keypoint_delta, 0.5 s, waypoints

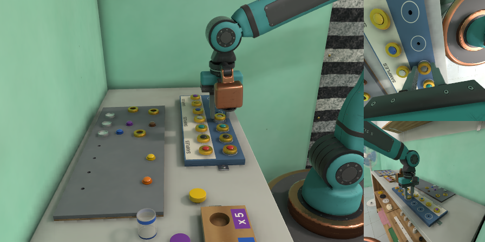R 103 376 865, 0 100 0, 100 0 3, 32. Camera 414, -1 42 91, 100 2 0

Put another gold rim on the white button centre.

R500506499531499502467499499
